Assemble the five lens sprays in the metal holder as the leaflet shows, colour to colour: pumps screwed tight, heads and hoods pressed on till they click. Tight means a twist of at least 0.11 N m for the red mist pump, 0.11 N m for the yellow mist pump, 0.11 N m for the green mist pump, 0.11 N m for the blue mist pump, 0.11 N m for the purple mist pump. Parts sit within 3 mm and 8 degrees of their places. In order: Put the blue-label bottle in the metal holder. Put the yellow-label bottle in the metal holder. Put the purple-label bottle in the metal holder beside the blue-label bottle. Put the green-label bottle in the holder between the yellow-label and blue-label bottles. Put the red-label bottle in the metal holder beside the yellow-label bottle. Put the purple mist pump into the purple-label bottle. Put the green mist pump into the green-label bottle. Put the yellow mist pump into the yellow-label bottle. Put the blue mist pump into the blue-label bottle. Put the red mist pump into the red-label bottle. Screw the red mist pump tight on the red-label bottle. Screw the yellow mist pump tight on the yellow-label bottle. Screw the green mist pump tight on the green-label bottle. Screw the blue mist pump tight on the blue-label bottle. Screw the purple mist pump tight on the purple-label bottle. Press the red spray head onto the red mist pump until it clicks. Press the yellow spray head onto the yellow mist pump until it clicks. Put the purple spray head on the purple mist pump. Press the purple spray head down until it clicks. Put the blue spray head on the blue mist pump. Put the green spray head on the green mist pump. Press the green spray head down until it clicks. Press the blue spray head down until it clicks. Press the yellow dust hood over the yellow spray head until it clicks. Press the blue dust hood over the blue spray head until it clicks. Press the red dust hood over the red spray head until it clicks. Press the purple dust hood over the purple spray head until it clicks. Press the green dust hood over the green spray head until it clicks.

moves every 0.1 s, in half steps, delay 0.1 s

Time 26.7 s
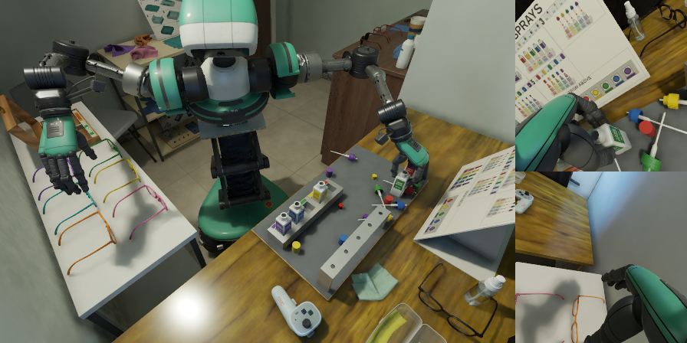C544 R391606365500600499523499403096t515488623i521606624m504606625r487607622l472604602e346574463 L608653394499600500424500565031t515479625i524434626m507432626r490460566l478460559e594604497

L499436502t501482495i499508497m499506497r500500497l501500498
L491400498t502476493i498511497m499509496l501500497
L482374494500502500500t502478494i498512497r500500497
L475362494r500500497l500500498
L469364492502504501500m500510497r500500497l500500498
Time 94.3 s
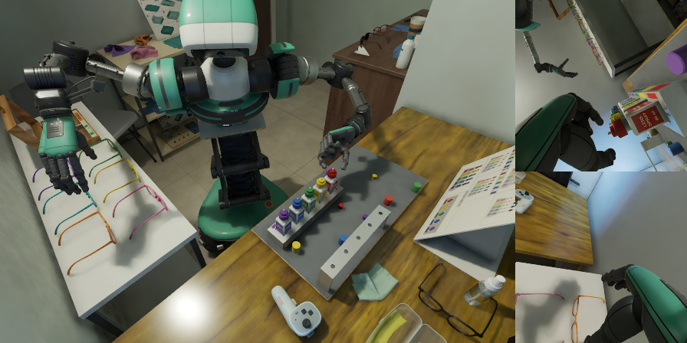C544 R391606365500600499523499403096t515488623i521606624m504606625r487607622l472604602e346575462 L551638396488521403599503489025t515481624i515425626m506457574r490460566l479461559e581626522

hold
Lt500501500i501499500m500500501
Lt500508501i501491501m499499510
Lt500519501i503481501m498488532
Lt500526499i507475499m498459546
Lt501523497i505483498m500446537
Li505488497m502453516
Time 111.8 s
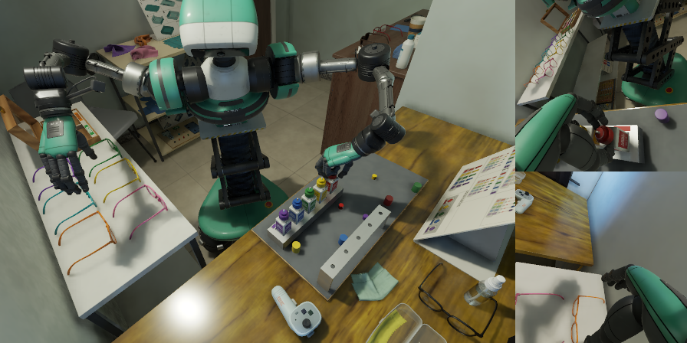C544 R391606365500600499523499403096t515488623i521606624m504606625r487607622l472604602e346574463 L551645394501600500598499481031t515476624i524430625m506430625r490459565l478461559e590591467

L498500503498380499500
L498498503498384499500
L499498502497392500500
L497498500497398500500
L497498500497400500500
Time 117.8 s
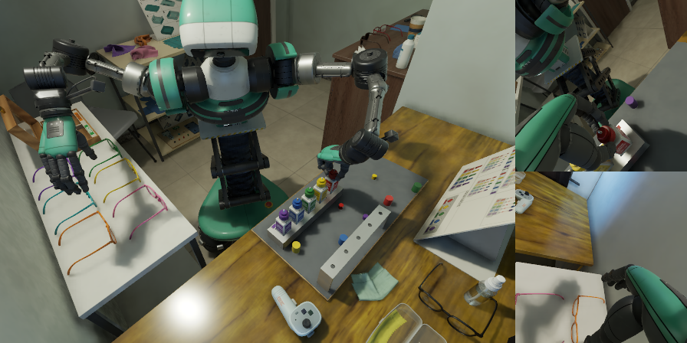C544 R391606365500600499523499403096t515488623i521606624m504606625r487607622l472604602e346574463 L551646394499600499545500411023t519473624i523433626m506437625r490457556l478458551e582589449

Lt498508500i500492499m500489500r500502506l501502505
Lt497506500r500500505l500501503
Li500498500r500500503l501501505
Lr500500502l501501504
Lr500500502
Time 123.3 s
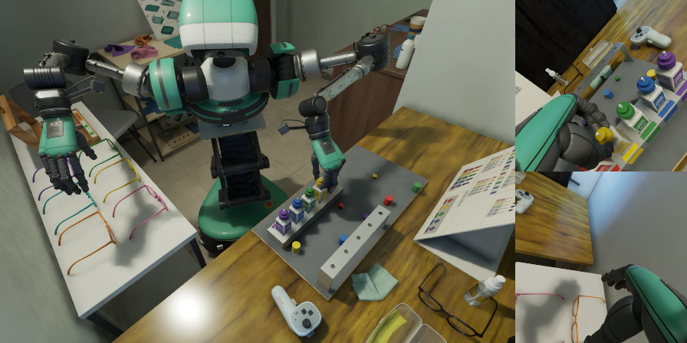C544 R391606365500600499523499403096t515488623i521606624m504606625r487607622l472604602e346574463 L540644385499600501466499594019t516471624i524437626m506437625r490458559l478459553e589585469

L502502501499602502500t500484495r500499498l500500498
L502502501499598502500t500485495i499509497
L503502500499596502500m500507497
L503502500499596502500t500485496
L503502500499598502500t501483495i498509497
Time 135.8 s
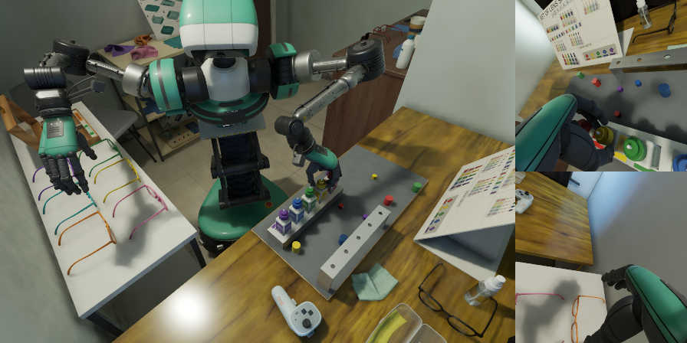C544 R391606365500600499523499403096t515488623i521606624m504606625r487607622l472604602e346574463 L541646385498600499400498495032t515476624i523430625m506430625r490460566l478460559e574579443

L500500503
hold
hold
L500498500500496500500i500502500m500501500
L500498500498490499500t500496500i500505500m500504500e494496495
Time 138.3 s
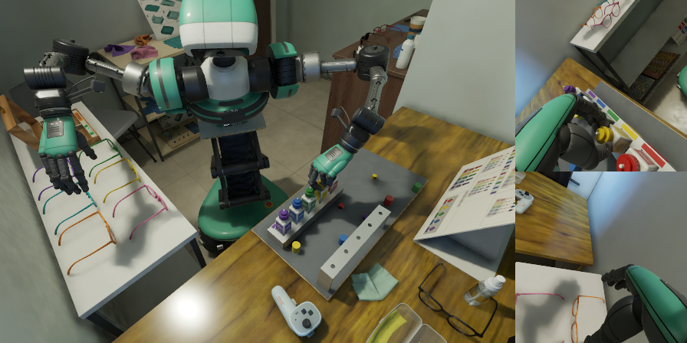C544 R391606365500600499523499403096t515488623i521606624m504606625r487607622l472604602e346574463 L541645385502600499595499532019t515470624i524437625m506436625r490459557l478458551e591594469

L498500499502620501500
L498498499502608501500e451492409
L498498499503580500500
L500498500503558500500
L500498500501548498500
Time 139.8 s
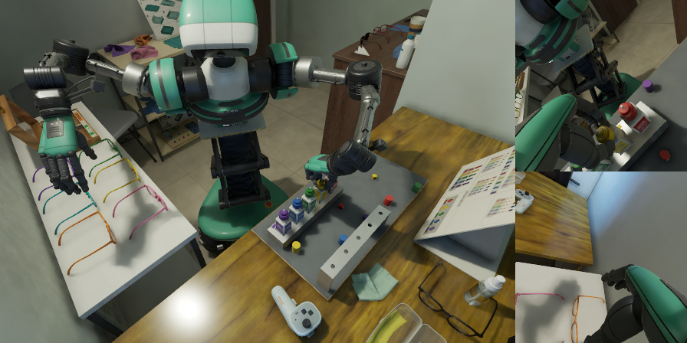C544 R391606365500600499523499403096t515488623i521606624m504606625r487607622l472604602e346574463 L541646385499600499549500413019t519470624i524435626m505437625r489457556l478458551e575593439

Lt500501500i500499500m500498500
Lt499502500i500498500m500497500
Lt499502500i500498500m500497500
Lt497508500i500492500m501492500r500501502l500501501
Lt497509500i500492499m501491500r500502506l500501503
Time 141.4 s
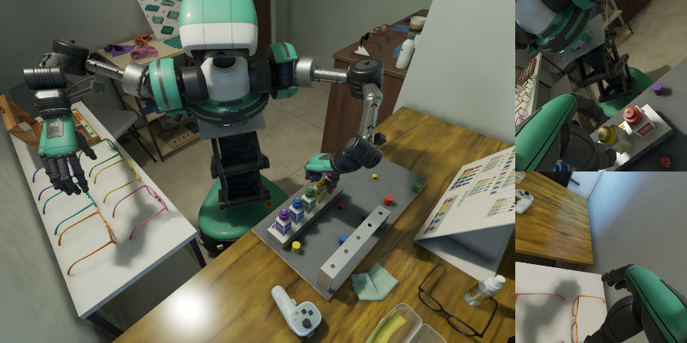C544 R391606365500600499523499403096t515488623i521606624m504606625r487607622l472604602e346574463 L541644384500600499567500425042t516482624i524424625m506425625r490460566l478460559e578592442

L499468502499394502500e547496580
L497472498499394502500e542496584
L495480496499392502500e538500586
L492480494497392500500e529502584
L492484494497392500500e521500576
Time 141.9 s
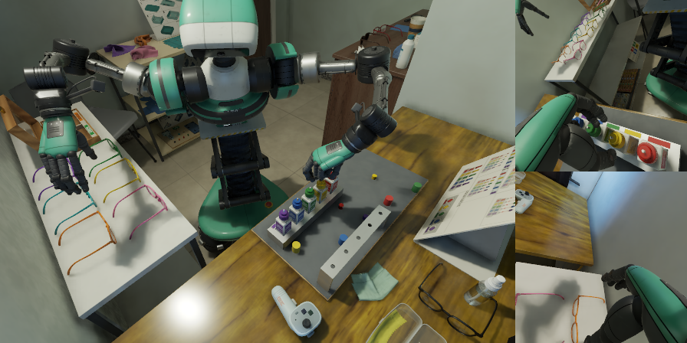C544 R391606365500600499523499403096t515488623i521606624m504606625r487607622l472604602e346574463 L540636384501600500600499509042t516482624i524424625m506425625r490460566l478460559e588590462

L490486493499394502500e515498564
L490490493499398502500e508494546
L489492492497402500500
L489492492498402499500
L490494493498402499500
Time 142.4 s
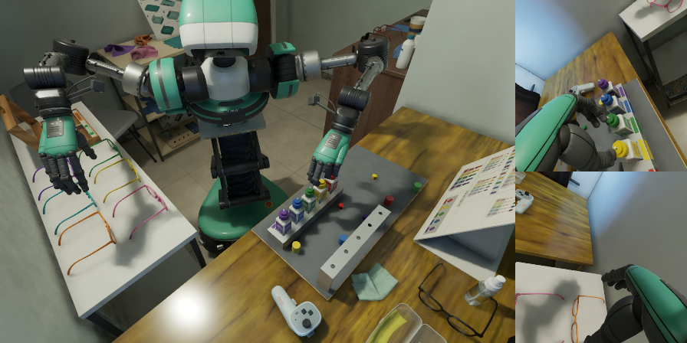C544 R391606365500600499523499403096t515488623i521606624m504606625r487607622l472604602e346574463 L538634382500600500552500585042t516482624i524424625m506425625r490460566l478460559e592589476

L490492490498398499500e482458464
L488494489498394499500e469440442
L488496489500392497500e454434421
L488496489500392497500e440434410
L487500488501392498500e427442403
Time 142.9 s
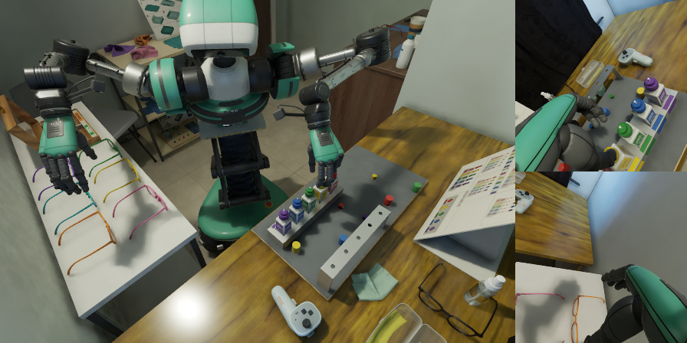C544 R391606365500600499523499403096t515488623i521606624m504606625r487607622l472604602e346574463 L535632380499600500463499593042t516482624i524424625m506425625r490460566l478460559e586578465

L487502488501392498500e422456404
L488506489501392498500e418474406
L487508490500394497500e421486416
L487510490502404497500e428500426
L489510492501418498500e442506444
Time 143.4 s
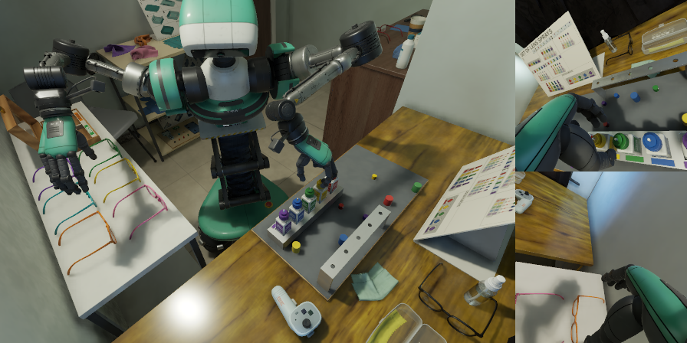C544 R391606365500600499523499403096t515488623i521606624m504606625r487607622l472604602e346574463 L532634377498600499403498522042t516482624i524424625m506425625r490460566l478460559e567569442

L494510495501438498500e455502464
L497508498501456498500e466494479
L500504500500476500500e482494491
L500500500
hold
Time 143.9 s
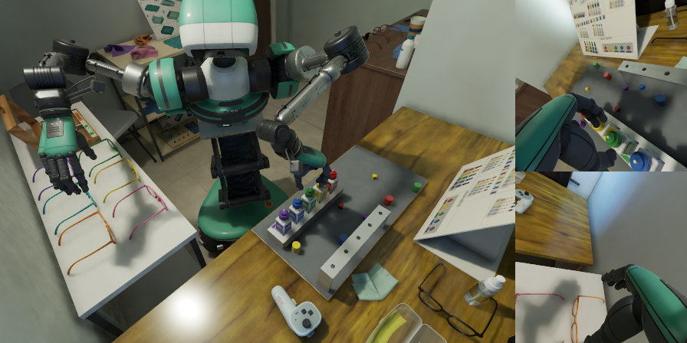C544 R391606365500600499523499403096t515488623i521606624m504606625r487607622l472604602e346574463 L530636376499600500404499471042t516482624i524424625m506425625r490460566l478460559e556568433

hold
L500514500t499497500i499503500m500503500
L500528500t499492500i499508500m500508500
L500534500502500501500t500488500i500512500m500512500
L500530500t500495500i500505500m500505500
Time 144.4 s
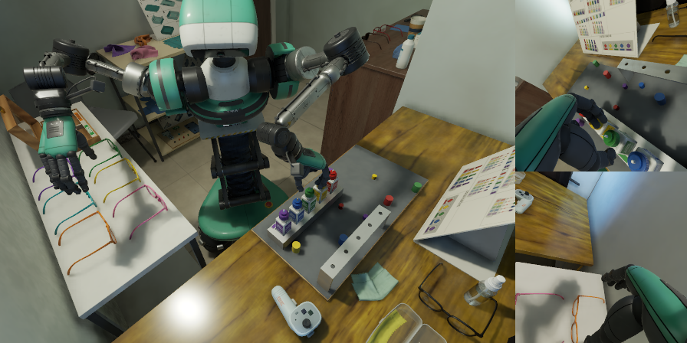C544 R391606365500600499523499403096t515488623i521606624m504606625r487607622l472604602e346574463 L530639376499600499404499471036t515478624i524428625m506428625r490460566l478460559e556570432

L500522500t501491498i500504499m500504499r500500499l501500499
L500516503t500501500i500502500m500501500r499500500l501500500
Lt500494498i499504499m500505498r500500499
L500504500500506500500t502480494i498511497m499511496r500499498l500500498
L500500500500544500500t503467486i498516494m499516493r500500497e516486519
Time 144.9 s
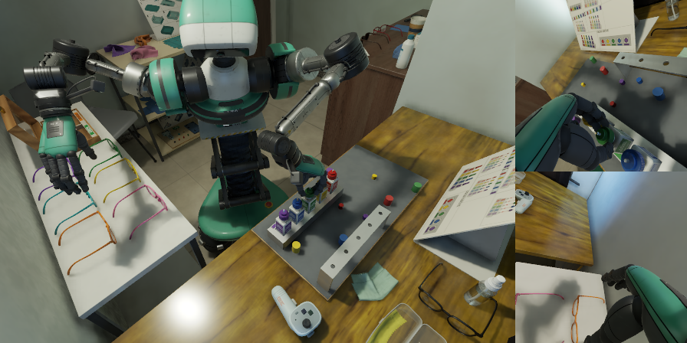C544 R391606365500600499523499403096t515488623i521606624m504606625r487607622l472604602e346574463 L530644376499600500404499471022t515472624i524435625m506435625r490460566l479460559e557572431

L500500500499586502500t504466485i498517494m499516493r500500497l500500497
L500500503497608500500i498518494m500517493r500500497e554482555
L499500504498612499500t503468486i497517494r500500497l501499498
L499500504500612500500t502470487i497516494m500516493r500500497l501499498
L499500502500612500500t502473489i497514495m499514494r500500497l500499498e585538576
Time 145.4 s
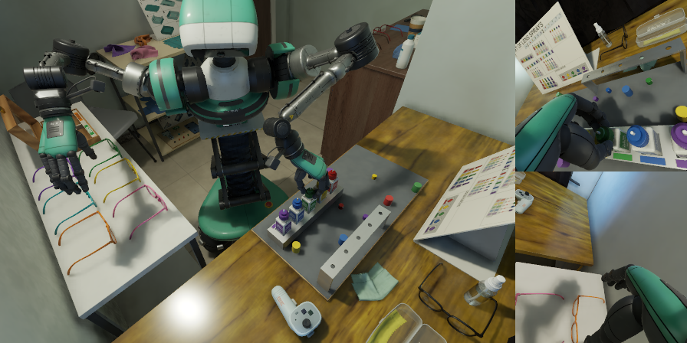C544 R391606365500600499523499403096t515488623i521606624m504606625r487607622l472604602e346574463 L530644376499600500409499541018t516469624i524437625m506436625r490460561l479460556e567569441

L502500501499612502500t501476491i498513496m499513495l500500498
L502500501499610502500t501478492i498512496m500512495r500499498l500500498
L503500502499608502500t500479493i498511497m500511496r500499498l500499498e554546578
L502502501499604502500t500481494i498510497m500510497
L503502500499596502500r499499499l500499499
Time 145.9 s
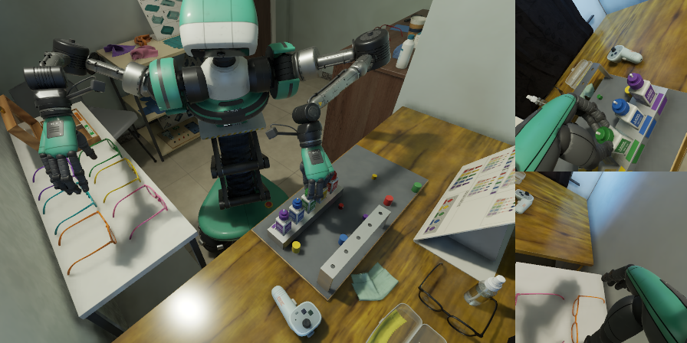C544 R391606365500600499523499403096t515488623i521606624m504606625r487607622l472604602e346574463 L531644376500600501485500599019t516470624i524436625m506436625r490459558l479459552e585579461

L503500500500590503500t500481494i499510497m500509496
L503502500502586501500t500481494r500499499e512542501
L503502500502586501500r500498499
L503502500500590503500t500480493m500510496
L503502500502596501500
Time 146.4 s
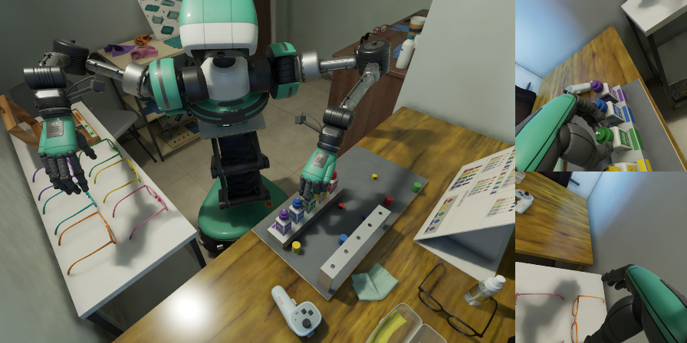C544 R391606365500600499523499403096t515488623i521606624m504606625r487607622l472604602e346574463 L531644376501600500563499578019t515470624i524437625m505436625r490458556l478458551e590589466

L501502498502604501500t500479492i498511496
L501502498502610501500e465514416
L500502497503614502500
L500502497503614500500t501477492m500511496e442506407
L498502499503612500500t501476491i498512496
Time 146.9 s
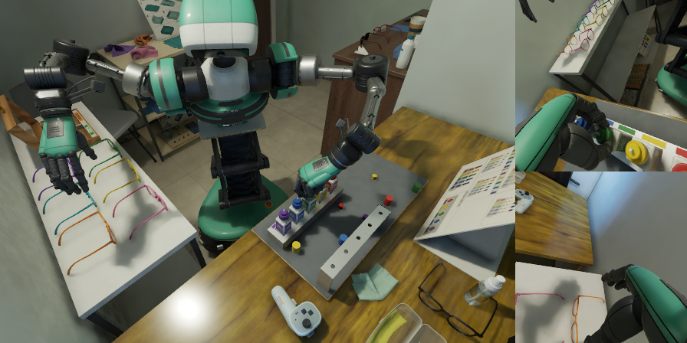C544 R391606365500600499523499403096t515488623i521606624m504606625r487607622l472604602e346574463 L531644376500600498600500495019t515470624i524437625m505436625r490457556l478458551e583594449

L498502499503612500500m500512495e428500416
L498502499503612500500
L498500499501582498500
hold
L500500500502508497500
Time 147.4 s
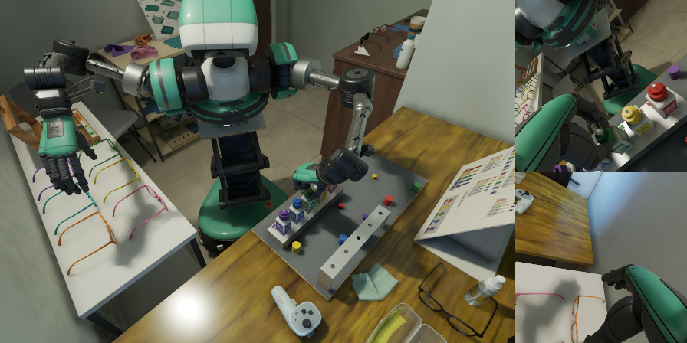C544 R391606365500600499523499403096t515488623i521606624m504606625r487607622l472604602e346574463 L531644375498600498555500417018t515470624i523437625m505436625r490457556l478458551e568595431

hold
hold
L500500500t500479493i499511497m500510496
Lt500490498i499505499m500505499
Lt500501500i499500500m500499500
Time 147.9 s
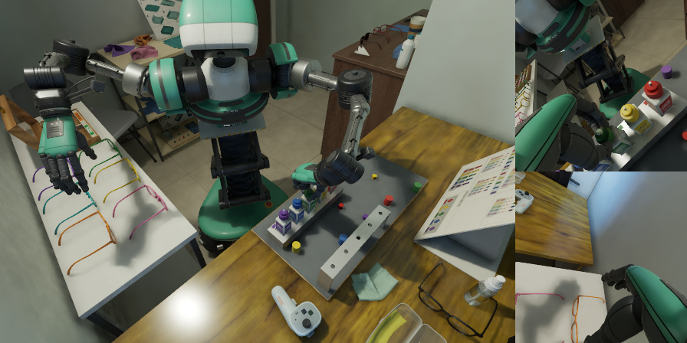C544 R391606365500600499523499403096t515488623i521606624m504606625r487607622l472604602e346574463 L531644375499600500552500415018t515470624i524437625m505436625r490457556l478458551e566595430

Li500499500
Lt500501500i500498500m500498500
Lt500501500i500498500m500498500
Lt500503500i500496500m500496500
hold
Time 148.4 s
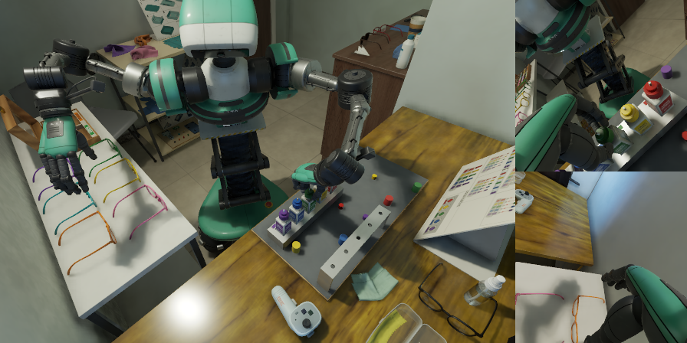C544 R391606365500600499523499403096t515488623i521606624m504606625r487607622l472604602e346574463 L531644375499600500553500415024t515473624i524434625m505433625r490457556l478458551e566595430

Lt500503500i500498500r500501502l500501501
Li500499500r500503503l501502505
Lm501499500r500501505l500501503
L500500500500494500500i500499500r500501503l501502503
L502500501500486500500r500500502l501502503
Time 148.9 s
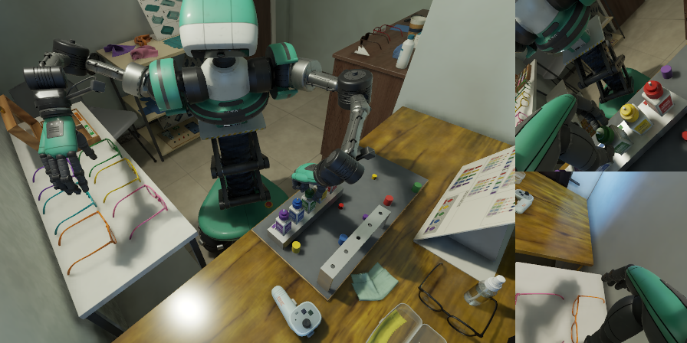C544 R391606365500600499523499403096t515488623i521606624m504606625r487607622l472604602e346574463 L531645375500600500553500415031t515476624i524431625m506430625r490459560l478460555e566595430

L502500501500454500500r500500502e528496526
L502500501498414499500r500500502l500500502
L502498504500388500500r500500502e571494575
L502500504499380502500r500500502l500500501
L500498503499378502500r500500502l500500502
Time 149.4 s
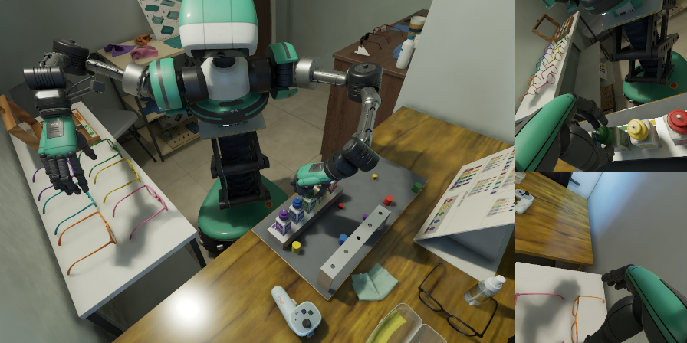C544 R391606365500600499523499403096t515488623i521606624m504606625r487607622l472604602e346574463 L531645376501600500593499464031t515476624i524430625m506430625r490459563l479461558e576595439

L499498502499378502500r500500502e555490596
L500498503499384502500
L499496502497394500500
L498498503497400500500e521482558
L497498500497406500500
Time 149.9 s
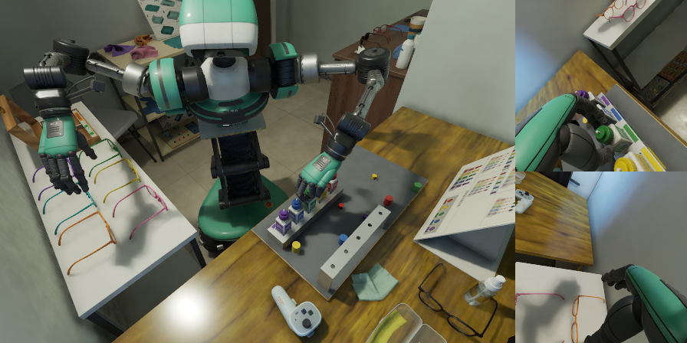C544 R391606365500600499523499403096t515488623i521606624m504606625r487607622l472604602e346574463 L531645376501600501579499561031t515476624i524430625m507430625r490459565l478461560e589592461

L497498500497410500500
L497500500499410502500
L499500502500408500500e495494486
L499498502498406499500
L498500499500396497500
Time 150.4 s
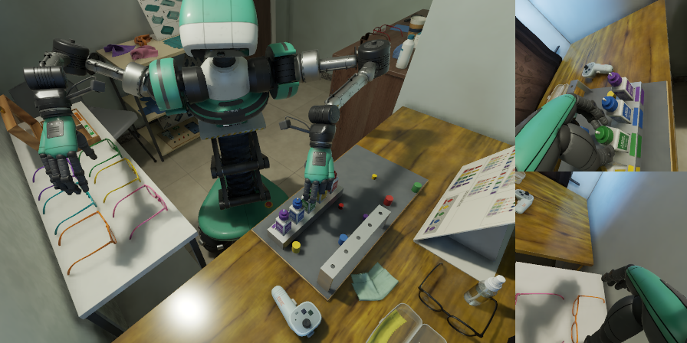C544 R391606365500600499523499403096t515488623i521606624m504606625r487607622l472604602e346574463 L531645376499600501508499600031t515476624i524430625m507430625r490459565l478461560e589588466

L497498498501386498500e455462419
L497498498501380498500
L498498499500380497500e427466403
L500502500502380497500
L500500500502380497500e422488417
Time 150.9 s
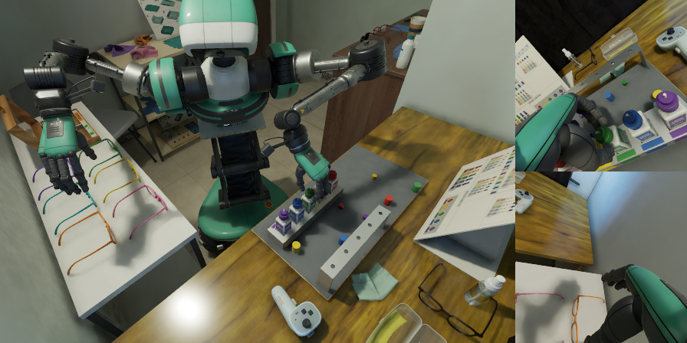C544 R391606365500600499523499403096t515488623i521606624m504606625r487607622l472604602e346573463 L530645376498600499419499558031t515476624i524430625m507430625r490459565l478461560e578581447

L498500499504380498500e416472432
L498498499503388500500e415458449
L498494499501426498500
hold
hold
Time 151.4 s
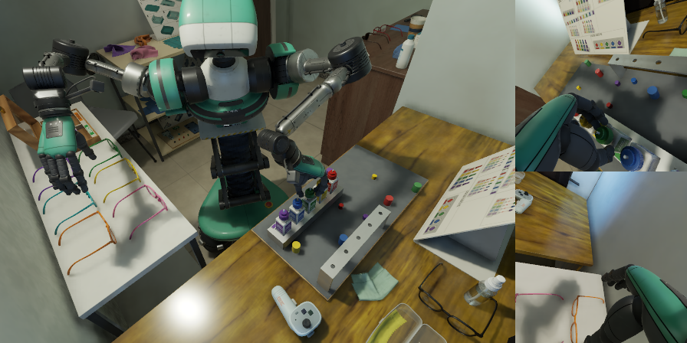C544 R391606365500600499523499403096t515488623i521606624m504606625r487607622l472604602e346574463 L530644375499600499403499476031t515476624i524430625m507430625r490459565l478461560e560575432

hold
L502500501502494501500t500498500i500502500m500502500
L500500503502488501500t500496500i500505500m500504500
Lm500504500
L500500500500504500500t500497500i500505500m500504500
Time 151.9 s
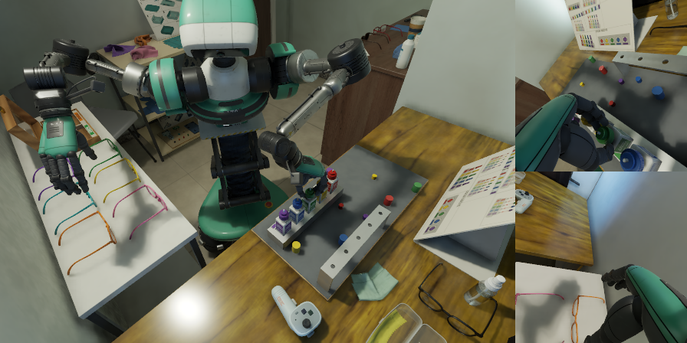C544 R391606365500600499523499403096t515488623i521606624m504606625r487607622l472604602e346574463 L530645376498600500404498471026t515473624i524433625m506433625r490459565l478461560e559575431

L500500500500544500500t500497500i500504500m500504500e514486518
L500500500500586500500t500501500i500501500m499500500
L500500503498608499500t501487496i499506498m500505498r500500499l501499498
L500498503497612500500t502473490i498513495m499511495r500500497e564492565
L500500503499612502500t503465485i497518493m499515493l501500497
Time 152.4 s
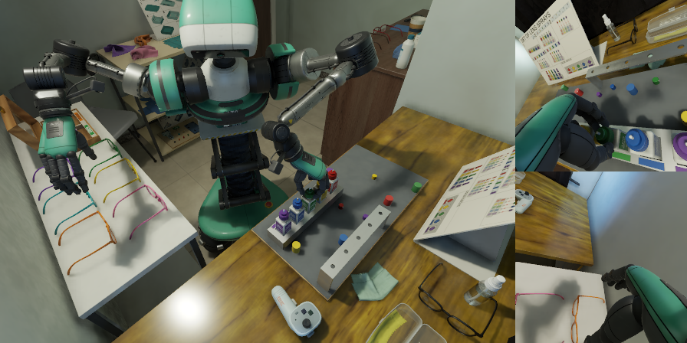C544 R391606365500600499523499403096t515488623i521606624m504606625r487607622l472604602e346574463 L531645376499600501405499531020t516471624i524436625m506436625r490459565l479461559e565573437

L499498502500612500500r500500497l501500497e571516578
L500500503500612500500i497518494m500516493r500500497
L502500501499612502500t502469486r500500497l500500498e565540586
L503502502499608502500t502471488i498517494m501515494r500500497l500500498
L503500502499604502500t501474490i498516495m501513495l500500498e539540564
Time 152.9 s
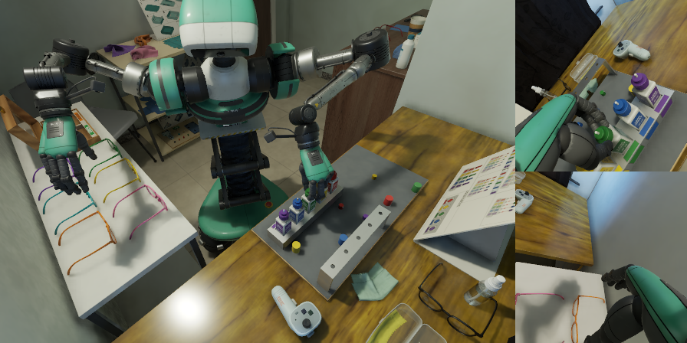C544 R391606365500600499523499403096t515488623i521606624m504606625r487607622l472604602e346574463 L531645376500600501476499597018t516469623i523436625m505436625r490459560l479461555e583578457

L502498501499596502500t501476491i498514495m501512495r500499497l500499498
L503500500500590503500t500479493i498513496m500511496l500499498
L503500500500588503500t500481494i498512496m500510496e514542508
Re500500500 L504500498500588503500t500482494i498511497m500509497r499499499l500499499e508550489
L502500497500588503500i498510497e500550473
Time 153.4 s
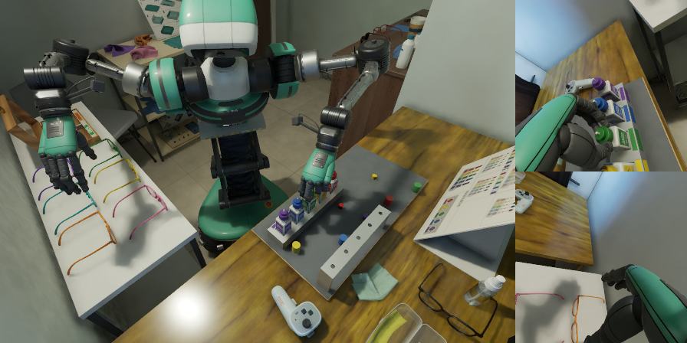C544 R391606365500600499523499403096t515488623i521606624m504606625r487607622l472604602e346574463 L531645376501600500557499582019t515470624i524436625m506436625r490459557l479460552e590588467

L501500498503594502500r500499499l500499499
L500502500503604502500t501481494i498511496m500509496r500499499
L500502500502612501500
L501500498500614503500
L500500497502612501500t501478492i498511496m500510496e444506408
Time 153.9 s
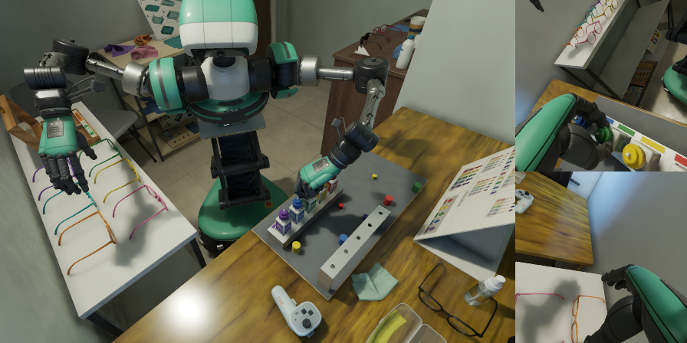C544 R391606365500600499523499403096t515488623i521606624m504606625r487607622l472604602e346573463 L531645376501600499600499505019t515470624i524437625m506436625r490457556l478458551e586597454

L498500499502612501500i498512496
L498500499503612500500t502477492e426488415
L498500499501612498500
L498498499501580498500
L499500502503536500500
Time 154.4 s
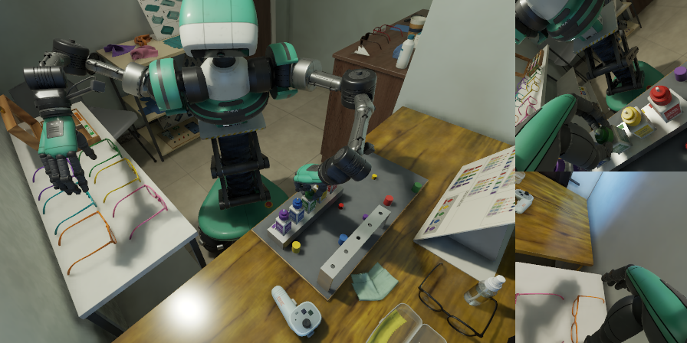C544 R391606365500600499523499403096t515488623i521606624m504606625r487607622l472604602e346574463 L531645375498600499559500419019t515470624i524437625m506436625r490457556l478458551e570596433

L502498501501510498500
hold
hold
Lt502479493i498511497
Lt501490498i499505499m500504499
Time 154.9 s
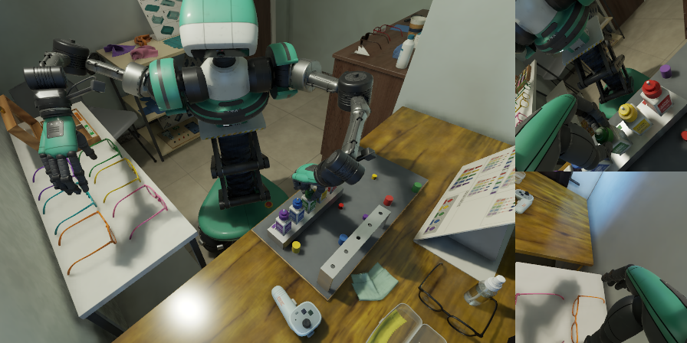C544 R391606365500600499523499403096t515488623i521606624m504606625r487607622l472604602e346574463 L531645375499600500552500415019t515470624i524437625m506436625r490457556l478458551e567597430

Lt500501500i500500499m500499500
Lt500501500i500499500
Lt500501500i500498500m500498500
Lt500501500i500498500m500498500
Lt500503500i500497500m500496500
Lt500503500i500497500
Lt500503500r500501502l500501501
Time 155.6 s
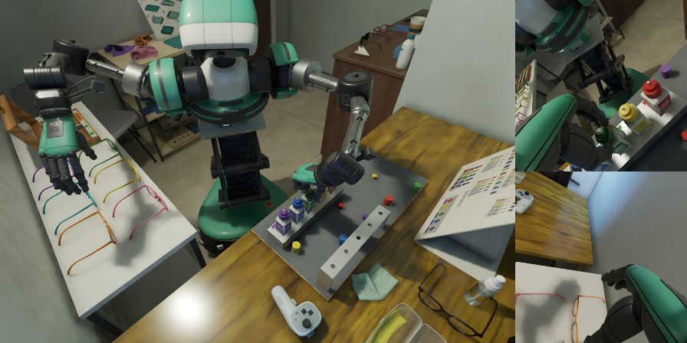C544 R391606365500600499523499403096t515488623i521606624m504606625r487607622l472604602e346574463 L531645375499600500552500415026t515473624i524433625m506432625r490457556l478458551e567597430

Lr500503503l501503503
Li500499500r500502506l501502505
L500500500500494500500r500501504
L500500500500484500500m500499500l500500502
L502500501500454500500r500500502l500500502e528496526
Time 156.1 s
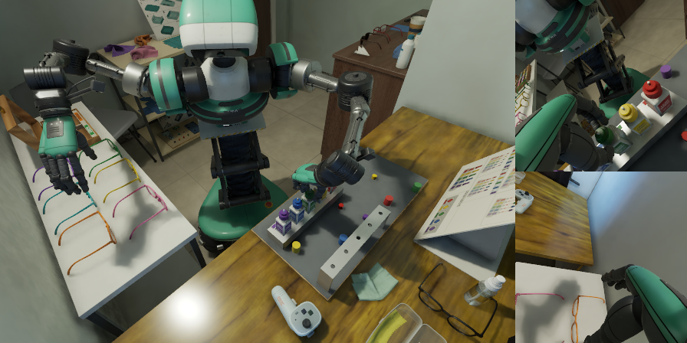C544 R391606365500600499523499403096t515488623i521606624m504606625r487607622l472604602e346574463 L531645375499600500553500415031t515476624i524430625m506430625r490460561l479461555e567597430

L502500501498416499500
L500498503500390500500r500500502e569496574
L500498503500382500500r500500502l501500502
L500498503500382500500r500500502
L500498503499382502500r500500502l500500502e555490593
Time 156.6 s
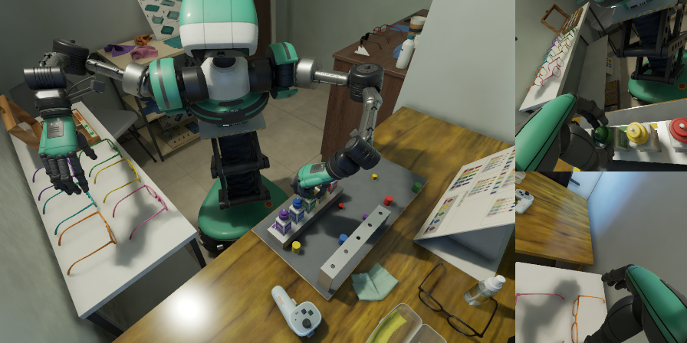C544 R391606365500600499523499403096t515488623i521606624m504606625r487607622l472604602e346574463 L531645376501600500596499473032t515476624i524430625m506430625r490460564l479461558e580596443

L499498504499386502500l500500501
L498496503497392500500
L498498503497400500500
L499498502497406500500e514480545
L497498500497408500500
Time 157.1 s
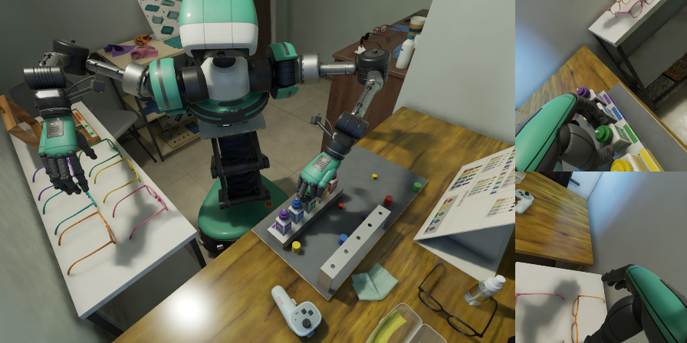C544 R391606365500600499523499403096t515488623i521606624m504606625r487607622l472604602e346574463 L531645376501600501575499566032t515476624i524430625m506430625r490460566l479461560e590593464

L497498500497410500500
L497500500498410499500
L497500500500406500500
L498498499500396500500
L498498499501388498500e457462423
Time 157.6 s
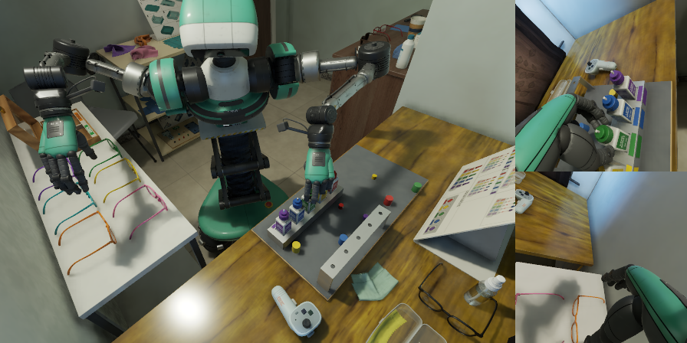C544 R391606365500600499523499403096t515488623i521606624m504606625r487607622l472604602e346574463 L531646377499600501502499600032t515476624i524430625m506430625r490460566l479461560e589589464

L497498498500384497500
L498498499501382496500e432466404
L498500499502382497500
L498498499502382497500e426492415
L498500499504382498500e418478429
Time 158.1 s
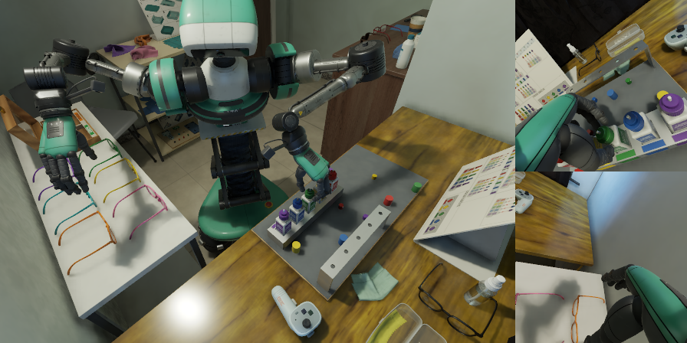C544 R391606365500600499523499403096t515488623i521606624m504606625r487607622l472604602e346574463 L531645376498600500415498553032t515476624i524430625m506429625r490460566l479461560e575581443

L499498502503398500500e424466448
L499496502501440498500
L499496502501478498500e482490491
hold
hold
